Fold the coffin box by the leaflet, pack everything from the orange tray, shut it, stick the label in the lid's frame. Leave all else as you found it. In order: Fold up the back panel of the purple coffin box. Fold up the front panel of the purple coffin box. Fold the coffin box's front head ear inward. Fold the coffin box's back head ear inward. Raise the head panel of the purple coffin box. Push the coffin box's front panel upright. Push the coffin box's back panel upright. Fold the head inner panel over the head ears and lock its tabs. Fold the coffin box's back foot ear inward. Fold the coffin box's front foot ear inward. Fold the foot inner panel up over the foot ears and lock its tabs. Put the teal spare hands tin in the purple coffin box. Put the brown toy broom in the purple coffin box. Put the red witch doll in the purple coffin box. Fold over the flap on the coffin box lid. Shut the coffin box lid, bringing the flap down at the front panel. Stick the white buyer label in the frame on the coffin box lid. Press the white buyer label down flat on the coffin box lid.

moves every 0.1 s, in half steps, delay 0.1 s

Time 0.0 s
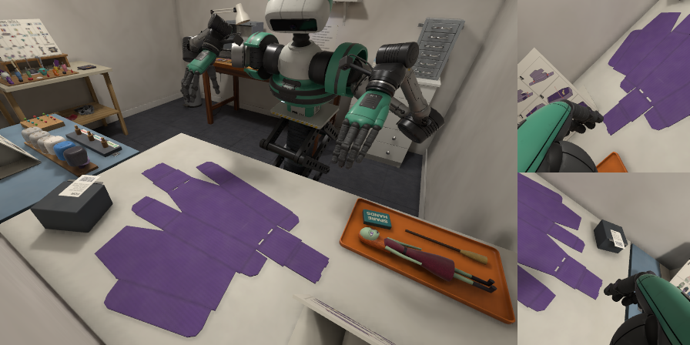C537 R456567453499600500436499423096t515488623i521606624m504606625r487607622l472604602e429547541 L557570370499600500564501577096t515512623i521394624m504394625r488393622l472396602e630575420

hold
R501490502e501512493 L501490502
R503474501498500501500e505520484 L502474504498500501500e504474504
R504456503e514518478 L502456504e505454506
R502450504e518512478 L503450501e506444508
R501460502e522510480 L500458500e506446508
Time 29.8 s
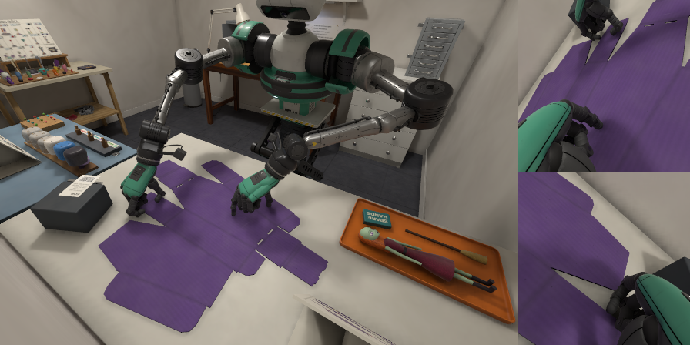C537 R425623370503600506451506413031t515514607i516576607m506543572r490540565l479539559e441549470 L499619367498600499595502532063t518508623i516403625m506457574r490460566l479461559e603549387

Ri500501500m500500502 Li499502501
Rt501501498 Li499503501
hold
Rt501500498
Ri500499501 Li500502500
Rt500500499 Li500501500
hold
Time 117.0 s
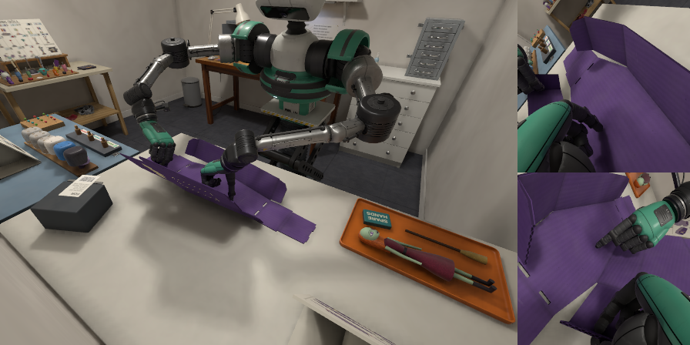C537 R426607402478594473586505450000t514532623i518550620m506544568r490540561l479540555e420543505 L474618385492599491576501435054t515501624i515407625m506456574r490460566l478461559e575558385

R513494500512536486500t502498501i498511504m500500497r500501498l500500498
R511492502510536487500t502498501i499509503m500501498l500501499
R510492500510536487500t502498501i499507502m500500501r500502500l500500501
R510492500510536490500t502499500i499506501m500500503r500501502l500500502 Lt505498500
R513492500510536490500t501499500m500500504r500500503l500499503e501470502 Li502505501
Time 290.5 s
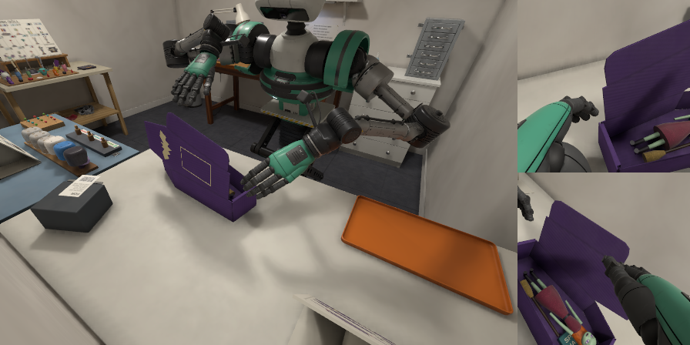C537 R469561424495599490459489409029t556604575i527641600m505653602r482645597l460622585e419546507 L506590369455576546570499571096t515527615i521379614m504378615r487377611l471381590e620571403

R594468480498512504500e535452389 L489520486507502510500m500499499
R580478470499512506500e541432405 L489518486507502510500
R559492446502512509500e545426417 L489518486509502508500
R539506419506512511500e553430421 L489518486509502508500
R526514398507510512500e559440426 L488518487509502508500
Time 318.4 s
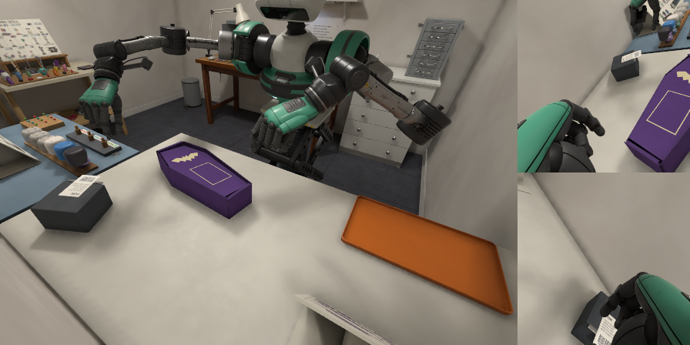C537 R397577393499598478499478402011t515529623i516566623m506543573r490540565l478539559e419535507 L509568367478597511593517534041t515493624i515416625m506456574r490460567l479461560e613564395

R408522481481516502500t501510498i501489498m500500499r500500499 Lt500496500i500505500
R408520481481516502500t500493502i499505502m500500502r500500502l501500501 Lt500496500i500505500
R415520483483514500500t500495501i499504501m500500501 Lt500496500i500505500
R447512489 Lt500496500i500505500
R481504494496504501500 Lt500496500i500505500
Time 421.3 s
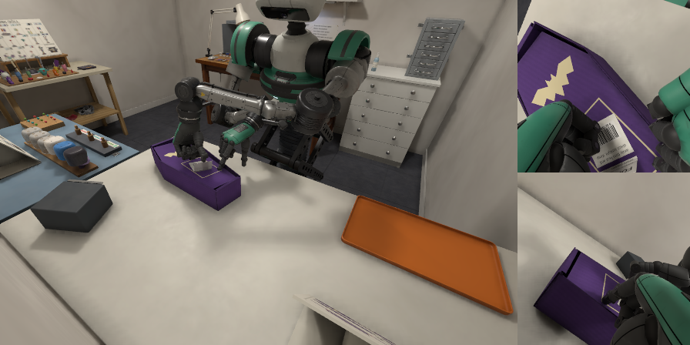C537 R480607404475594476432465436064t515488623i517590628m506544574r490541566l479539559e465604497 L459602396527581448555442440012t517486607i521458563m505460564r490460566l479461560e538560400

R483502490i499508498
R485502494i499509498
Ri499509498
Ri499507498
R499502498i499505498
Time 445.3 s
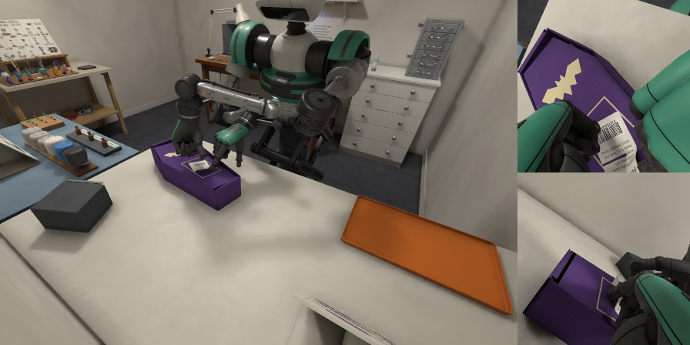C537 R477607403475594477432466435070t515488623i515602625m506544574r490541566l479539559e464604497 L458599395524585453557448436010t516484607i521458563m505460564r490460566l479461560e539560398

hold
hold
hold
R501498502
hold
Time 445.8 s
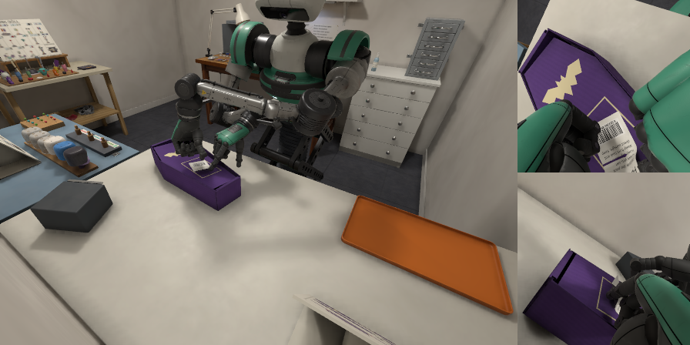C537 R477607403475594477432466435070t515488623i515602625m506544574r490541566l479539559e464604497 L458599395524585453556448436010t516484607i521458563m505460564r490460566l479461560e539560398

hold
R501500502
hold
hold
hold
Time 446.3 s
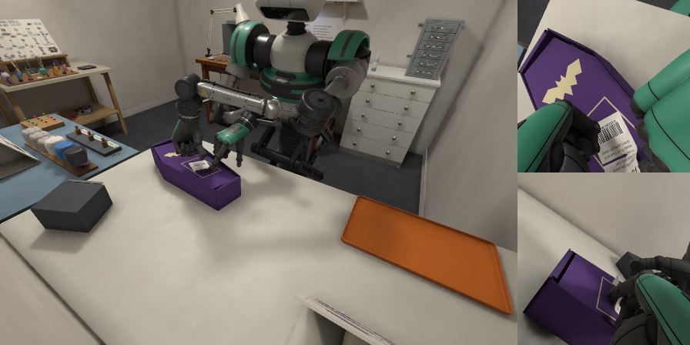C537 R477607403475594477432466435070t515488623i515602625m506544574r490541566l479539559e464604497 L458599395524585453556448436010t516484607i521458563m505460564r490460566l479461560e539560398

hold
hold
hold
hold
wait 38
L504494495512502509500e519500488
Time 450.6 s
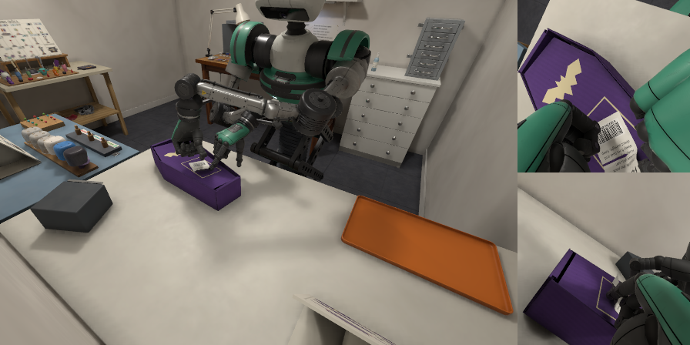C537 R477607403475594477432466435070t515488623i515602625m506544574r490541566l479539559e464604497 L458599395524585453556448436010t516484607i521458563m505460564r490460566l479461560e539560398

L509488488522506516500
L512484483530508520500
L512486483530508520500
L511484482530508520500
L510486483530508520500
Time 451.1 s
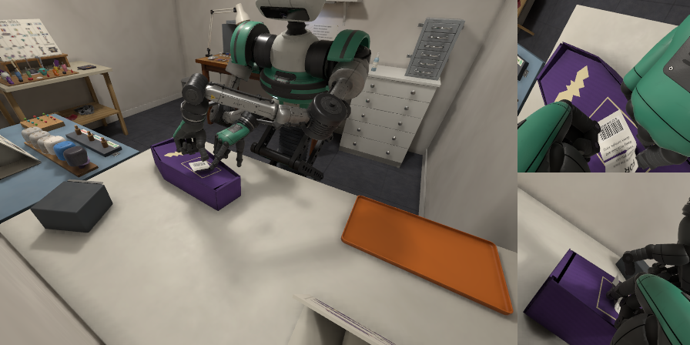C537 R477607403475594477432466435070t515488623i515602625m506544574r490541566l479539559e464604497 L460597393507596472558473423010t516484607i521458563m505460564r490460566l479461560e548563394

L510486483532508519500
L511486484532508519500
L511486482529508519500
L511486482529508519500
L510488483530508520500
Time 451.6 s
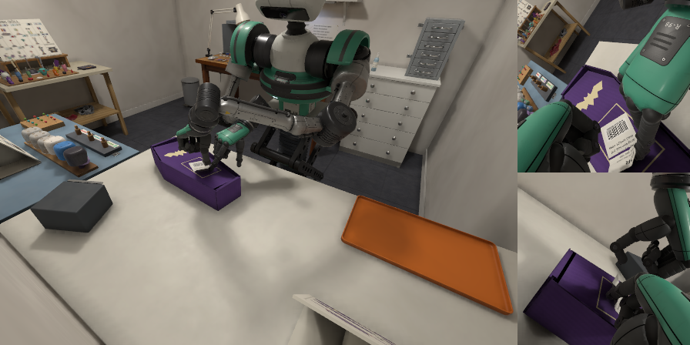C537 R477607403475594477432466435070t515488623i515602625m506544574r490541566l479539559e464604497 L461593390491599495555501416010t516484607i521458563m505460564r490460566l479461560e553567394

L511488484532508519500
L511488484530508520500
L510488483529508519500
L510490483529508519500
L509490486528506517500
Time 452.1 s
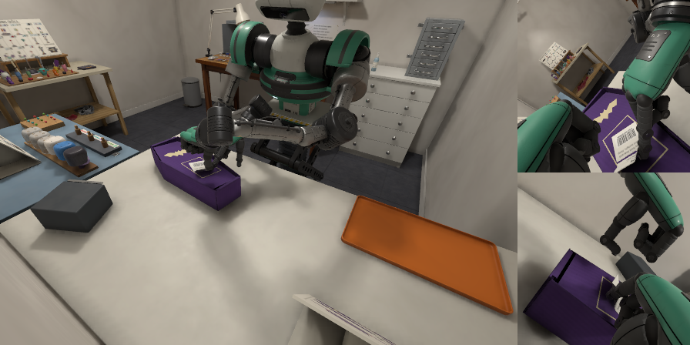C537 R477607403475594477432466435070t515488623i515602625m506544574r490541566l479539559e464604497 L464590386475594522546532417010t516484607i521458563m505460564r490460566l479461560e553570395

L506494491518504511500
hold
hold
L501498502500500500500
hold
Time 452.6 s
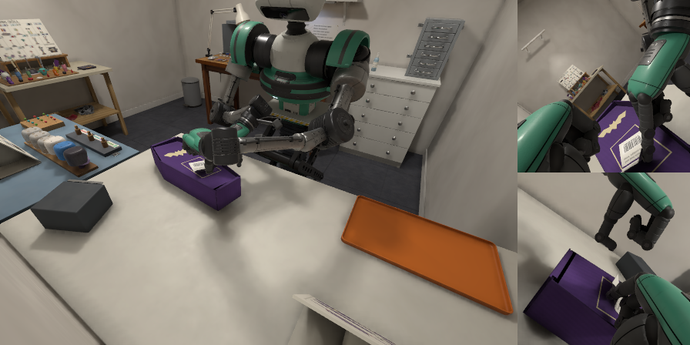C537 R477607403475594477432466435070t515488623i515602625m506544574r490541566l479539559e464604497 L464589385469589533541543420010t516484607i521458563m505460564r490460566l479461560e552570395

hold
L500500500
hold
hold
hold
Lt501501503i500505510
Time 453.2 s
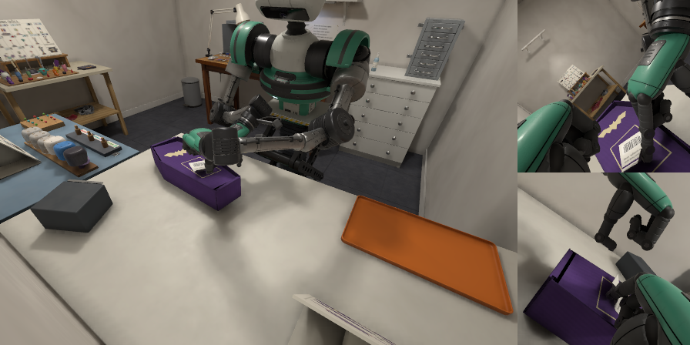C537 R477607403475594477432466435070t515488623i515602625m506544574r490541566l479539559e464604497 L464589385469589533541544420010t516484607i521458564m505460564r490460566l479461560e552570395

Lt501508511i500502537m500499503
Lt501518516i499474559m501499505
Lt500525513i497434549m501497508
Lt500521505i495438524m501498507
Lt498511500i496462501m500498505
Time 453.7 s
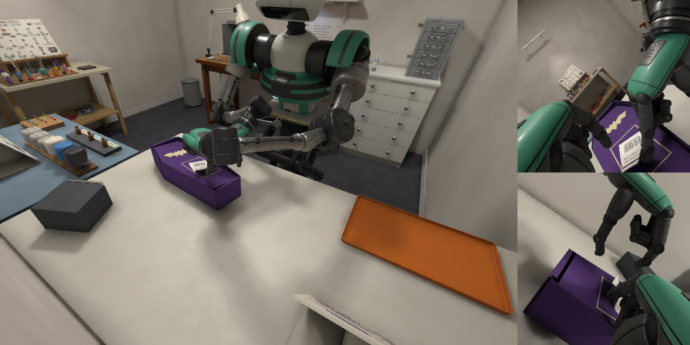C537 R477607403475594477432466435070t515488623i515602625m506544574r490541566l479539559e464604497 L464589385469589533541544420060t517508624i518408627m506458572r490460566l479461560e552570395

Lt498504499i497487496
Li499494498
hold
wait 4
Lt500491502i500509502
Lt500485502i500512502
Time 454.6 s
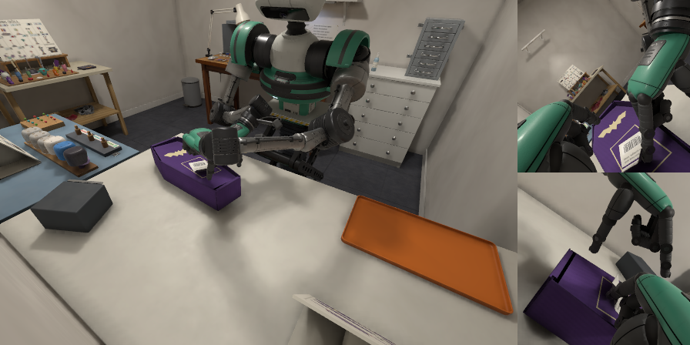C537 R477607403475594477432466435070t515488623i515602625m506544574r490541566l479539559e464604497 L464589385469589533541544420071t515512623i515394624m506457574r490460566l479461560e552570395

Lt500484501i500514501
Lt500489500i500512500
Lt500491500i500511500
Lt500489500i500512500
Lt500488500i500512500
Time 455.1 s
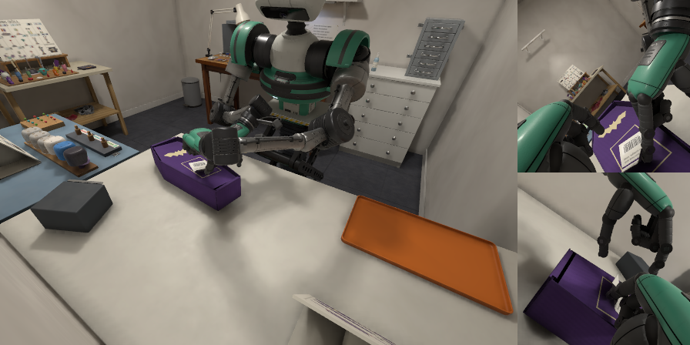C537 R477607403475594477432466435070t515488623i515602625m506544574r490541566l479539559e464604497 L464589385469589533541544420039t515490625i515417626m506457574r490460566l479461560e552570395

Lt500491500i500512500
Lt500491500i500512500
Lt500492500i500512500
Lt500490500i500506500
Lt500490500i500506500
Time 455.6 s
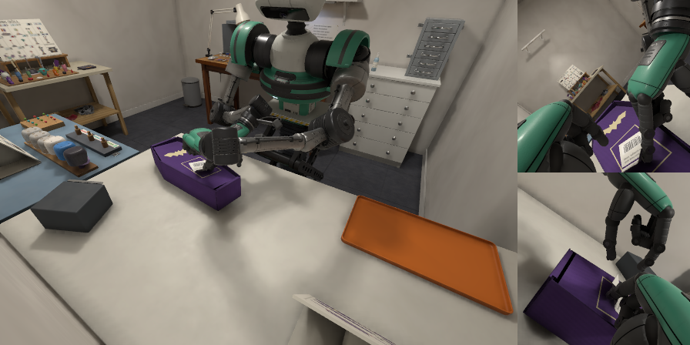C537 R477607403475594477432466435070t515488623i515602625m506544574r490541566l479539559e464604497 L464589385469589533541544420015t515476625i515434626m506457574r490460566l479461560e552570395

Lt500493498i500508498l500500499
Lt500499500i500502500l501500500
Lt500497499i500504499l501500500
Lt501485495i502514495m500500498r500499498l500500498
Lt500498500i500499500m500500501r500499500l499500500
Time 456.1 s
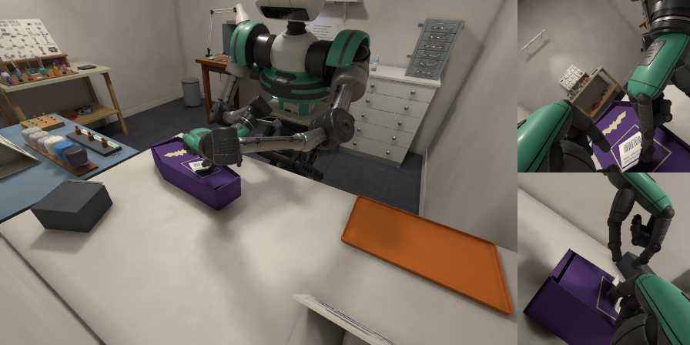C537 R477607403475594477432466435070t515488623i515602625m506544574r490541566l479539559e464604497 L464589385469589533541544420006t515469624i516440625m506457574r490460566l479461560e552570395

Lt501493498i501506498m500500499r500500499l500500499
Lt499507503i498491503m500500501r500500501l500500501
Li499494502
hold
hold
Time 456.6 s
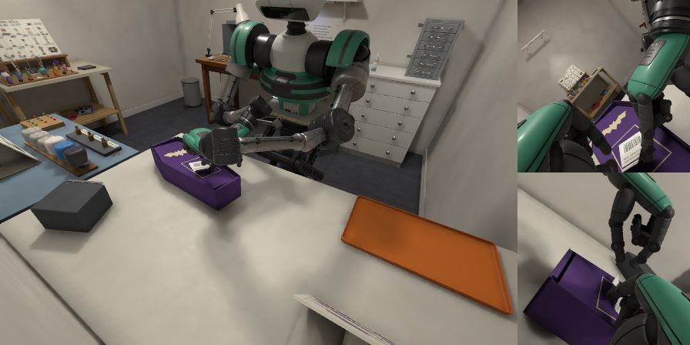C537 R477607403475594477432466435070t515488623i515602625m506544574r490541566l479539559e464604497 L464589385469589533541544420004t515467624i516440625m506457574r490460566l478461559e552570395

hold
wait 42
L498512501504500502500
L497526502507500502500
L496536505
L495532506
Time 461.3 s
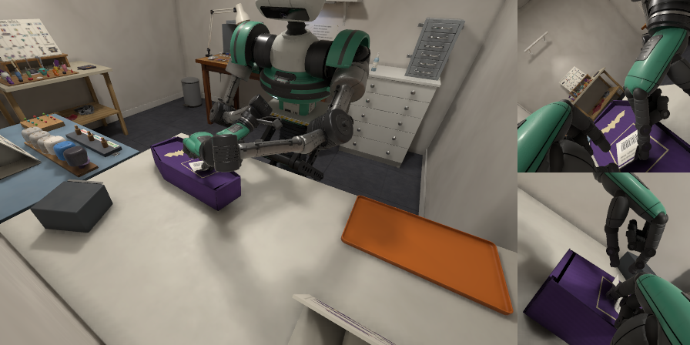C537 R477607403475594477432466435070t515488623i515602625m506544574r490541566l479539559e464604497 L464593386468588535541546422006t515468625i515438626m506457574r490459566l478461559e552572396

L496528508
L496522508
L494516509
L493510510
L492506513
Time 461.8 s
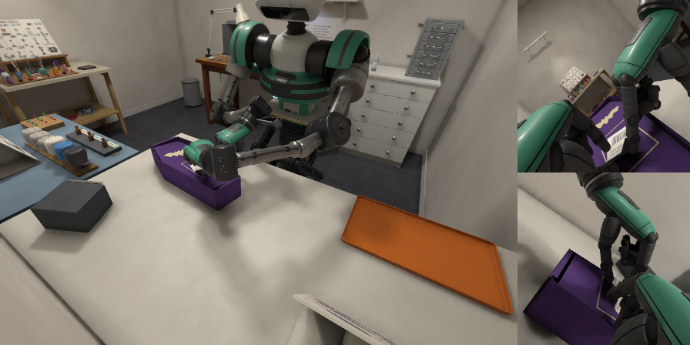C537 R477607403475594477432466435070t515488623i515602625m506544574r490541566l479539559e464604497 L462598388468588535541546421006t515468625i515438626m506457574r490459566l478461559e551574398

L494502512
L497500510
hold
hold
L500500500501500502500
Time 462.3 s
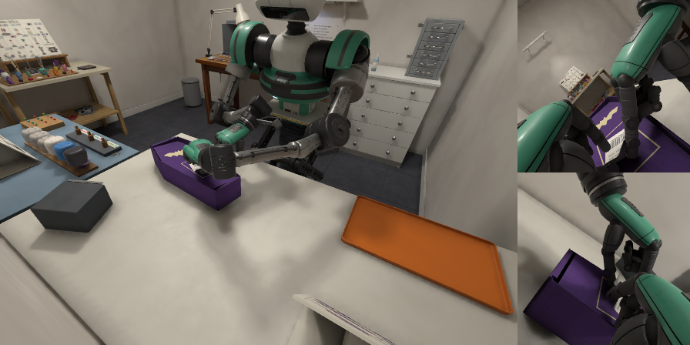C537 R477607403475594477432466435070t515488623i515602625m506544574r490541566l479539559e464604497 L461599389468588535541546421006t515468625i515438626m506457574r490459566l478461559e551575398

hold
hold
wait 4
Lt501501499
hold
hold
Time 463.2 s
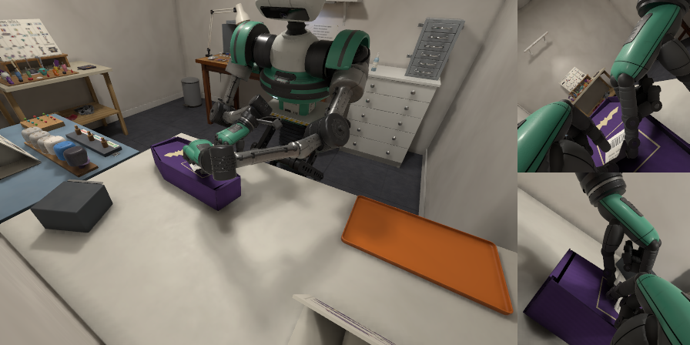C537 R477607403475594477432466435070t515488623i515602625m506544574r490541566l479539559e464604497 L461599389468588536541547422006t515469624i515438626m506457574r490459566l478461559e551575398

L500498500
Lt500500501
hold
hold
hold
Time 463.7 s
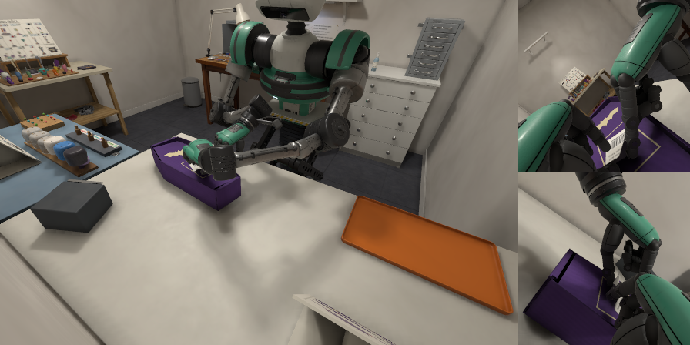C537 R477607403475594477432466435070t515488623i515602625m506544574r490541566l479539559e464604497 L461599389468588536541547422007t515469625i515438626m506457574r490459566l478461559e551575398

hold
hold
hold
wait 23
Lt500494500i501505500
hold
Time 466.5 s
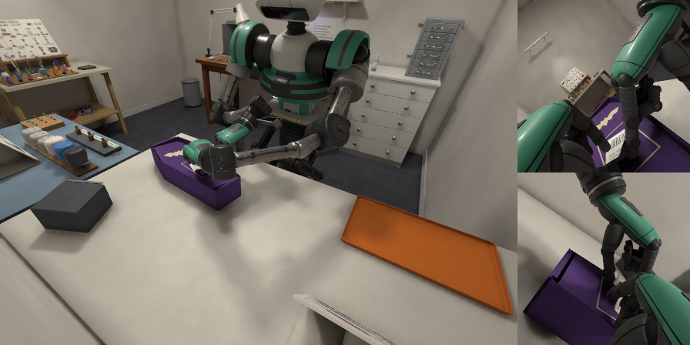C537 R477607403475594477432466435070t515488623i515602625m506544574r490541566l479539559e464604497 L461599389468588536541547422003t515466625i516440626m506457574r490459566l478461559e551575398

Lt499494500i500506500
Lt499494500i500506500
Lt500494500i501506500
Lt500497499
Lt501493497i501508497m500500499
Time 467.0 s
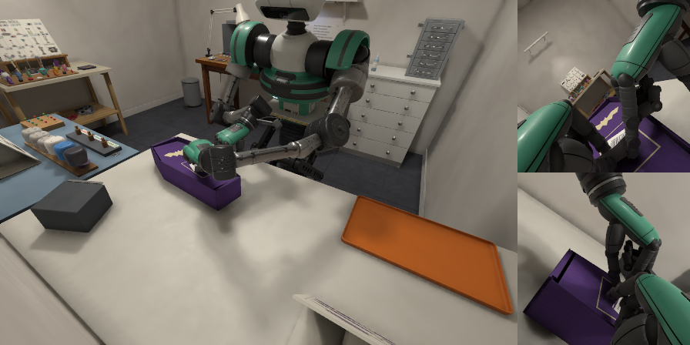C537 R477607403475594477432466435070t515488623i515602625m506544574r490541566l479539559e464604497 L461599389468588536541547422000t515460625i517447626m506457574r490459566l478461559e551575398

Lt501487495i502514495m500500497r500500497l501499498
Lt502480492i503518492
Lt502481493m500500497l501499497
Lm500500497r500500497
Lm500500497l500500498
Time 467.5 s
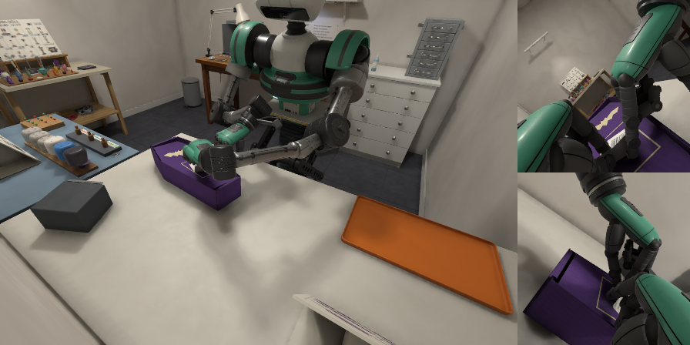C537 R477607403475594477432466435070t515488623i515602625m506544574r490541566l479539559e464604497 L461599389468588536541547422000t515458624i517448626m506456569r490459562l479460556e551575398

Lm500500497r500500497l500500498
Lm500500497r500500497l500500498
Lt502484494m500500497l500499498
Lm500500497r500499497l500499498
hold
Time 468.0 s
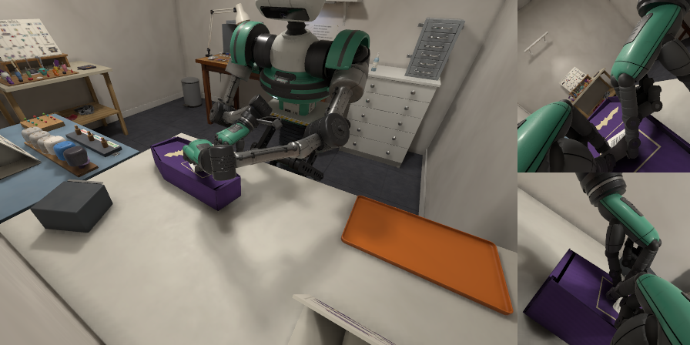C537 R477607403475594477432466435070t515488623i515602625m506544574r490541566l479539559e464604497 L461599389468588536541547422000t515458624i517448626m506456565r491459558l479459553e551575398

Lt502483493m500499498l500499498
Lm500499498r499499498
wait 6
R510500503
R519500508
R525500514
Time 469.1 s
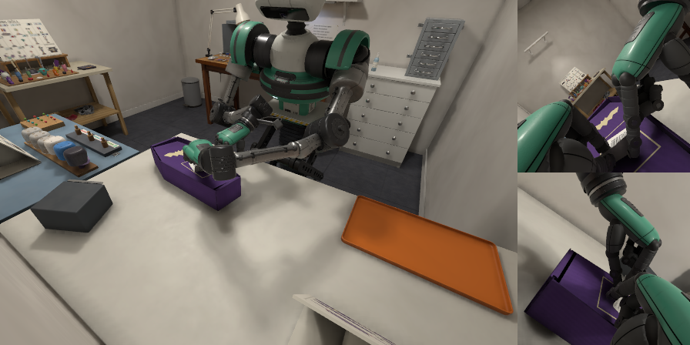C537 R479607404475594477432466435070t515488623i515602625m506544574r490541566l479539559e464604497 L461599389468588536541547422000t515458624i517448626m506455563r490458556l478458551e551575398

R523500518
R511502522
R499504526
R491512522e486502521
R492516516e488502517
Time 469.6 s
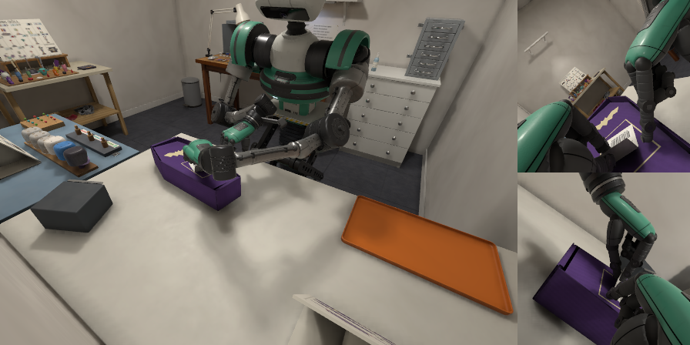C537 R481608409475594477432466435070t515488623i515602625m506544574r490541566l479539559e464605500 L461599389467588536541547422000t515458624i517448626m506455563r490458556l478458551e551575398

R495518506e492502513
R498518504i500503499e500502510
R498520501502502499500i499502499e500502507
R497520500
R496518498
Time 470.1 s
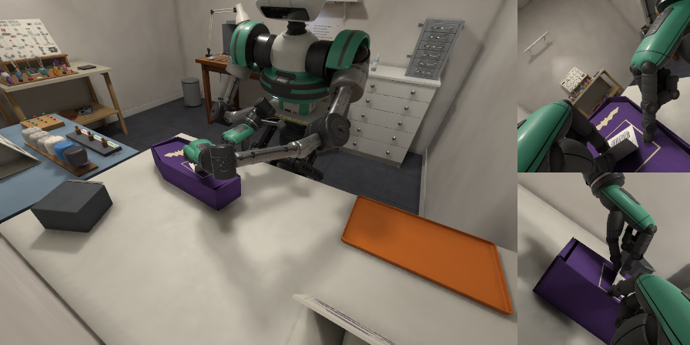C537 R481610410474593475432464436073t515488623i515608623m506544574r490541566l479539559e463606503 L462599390467588535541547422000t515458624i517448626m506455563r490458556l478458551e551575398

hold
Ri500498501
hold
Ri501497501
Ri501496502 L499500498499502498500
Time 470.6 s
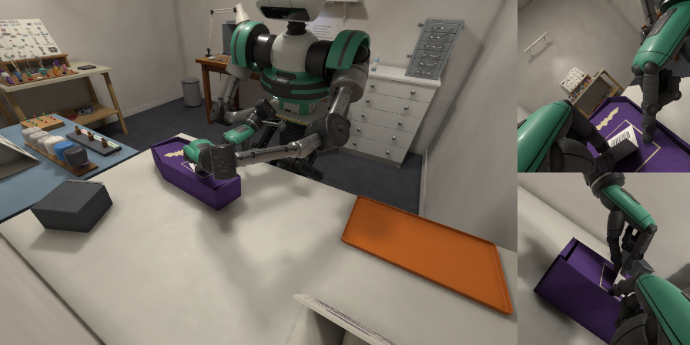C537 R481610410474593474432463436074t515487623i515609622m506544574r490541566l479539559e463606503 L462599390467588536541547422000t515458624i517448626m506455563r490458556l478458551e551575398

Ri501494502 L499498498t503484494r500499500
L499496498496500498500
Ri500493503 L500496500496500498500e507494492
R494514499i500492503 L500496500496500498500
Ri500491503 L500494497
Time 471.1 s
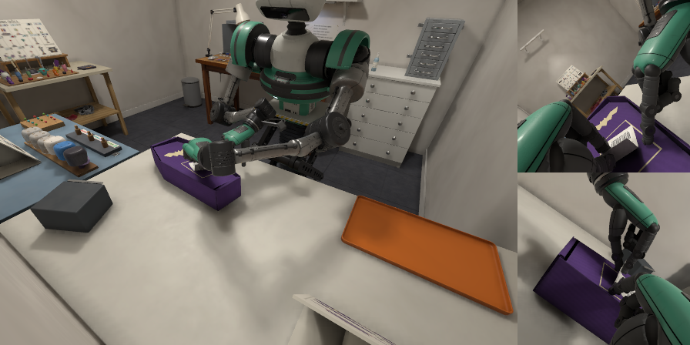C537 R480610410474593474432463436074t515488623i515609622m506544574r490541566l479539559e463606503 L461598390469589533541544420000t515458624i517448626m506455563r490457556l478458551e552573397

L500496497498500497500
Ri500490503 L500494497496500498500
hold
Ri500490504
Ri500489504
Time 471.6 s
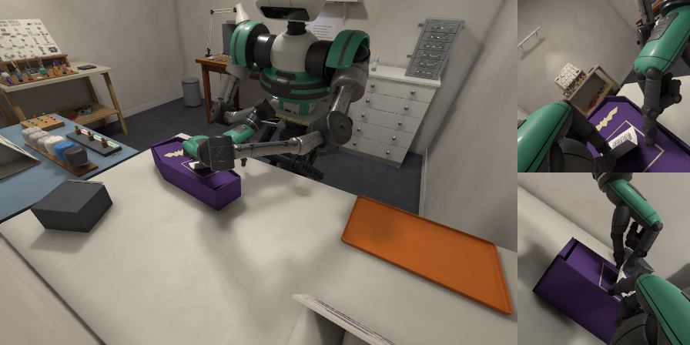C537 R480610409474593474432463436074t515488623i515608623m506544574r490541566l479539559e463606503 L462597390470590531541542419000t515458624i517448626m506455563r490457556l478458551e552573397

hold
Ri500488504
hold
L499494498
Ri500488503 L498488501
L498484504
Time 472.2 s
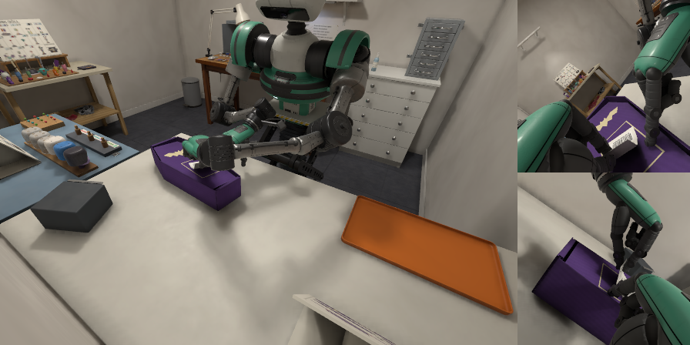C537 R480610409473593474432463436073t515488623i515607623m506544574r490541566l479539559e463606503 L462595390470590531542542419000t515458624i517448625m506455563r490457556l478458551e552573397

L496486505
Ri500487504 L493488508
L492488509
L492488509
Ri500486504 L494490505
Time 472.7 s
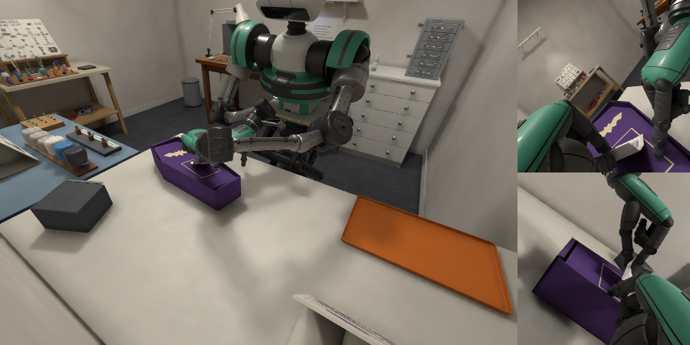C537 R480610409473593474432463436073t515488623i515607623m506544574r490541566l479539559e463606503 L461592392470590531541542419000t515458624i517448625m506455563r490457556l478458551e552573397

L496492501
L497494500
L497494500
Ri500486504 L498494501
L497494500
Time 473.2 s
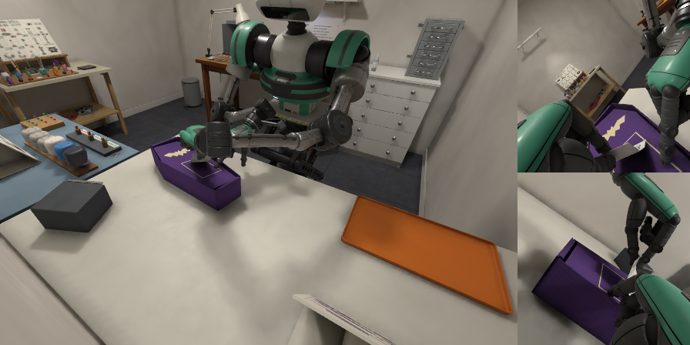C537 R480610409473593474432463436073t515488623i515606623m506544574r490541566l479539559e463606503 L460590393470590531541542419000t515458624i517448625m506455563r490457556l478458551e551572396

L499494498
hold
hold
hold
Ri500486504 L497502500
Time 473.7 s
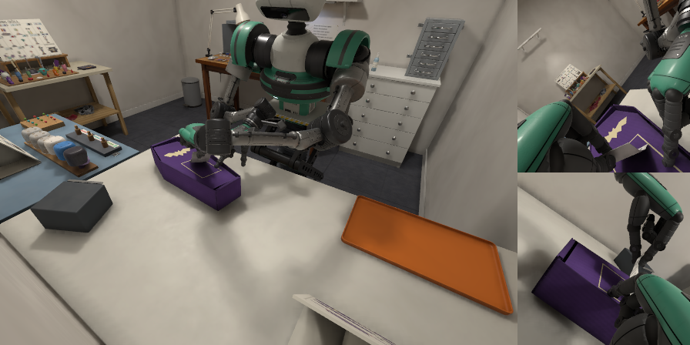C537 R480610409473593474432462437072t515488623i515606624m506544574r490541566l479539559e463606503 L460589393470590531541542419000t515458624i517448625m506455563r490457556l478458551e551572396

Lt504484494
hold
L496504498
hold
hold
